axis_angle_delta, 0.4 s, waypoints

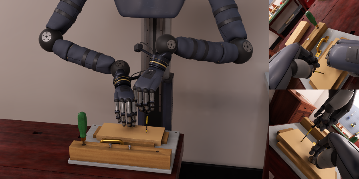R 431 -1 38, 36 14 -92, 87 32 39, 1, tips 15 39 125, 21 55 125, 4 55 125, -12 56 122, -27 58 110. L 458 42 111, -4 -4 -100, -91 42 2, 0, tips 13 -51 120, 22 -48 123, 3 -53 125, -13 -49 122, -28 -50 109. Base. Camera 1688 274 652, -91 -19 -36, -20 98 -1

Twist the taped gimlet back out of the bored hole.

right position: -0.1 -0.2 -0.9; rotation: -0.64 0.76 -0.09 0.7; gripper: 1.9; thumb: 0.0 -1.9 0.3; index: 0.0 0.0 0.0; middle: 0.0 -0.1 0.0; ring: 0.0 0.0 0.0; little: 0.0 0.1 0.0
left position: 0.5 -0.1 0.4; rotation: 0.07 0.00 1.00 13.8; thumb: 0.0 0.4 0.1; index: 0.1 -0.4 0.1; middle: 0.0 -0.2 0.0; ring: 0.0 -0.2 0.0; little: 0.0 -0.2 0.0
base: 0.0 0.0 0.0
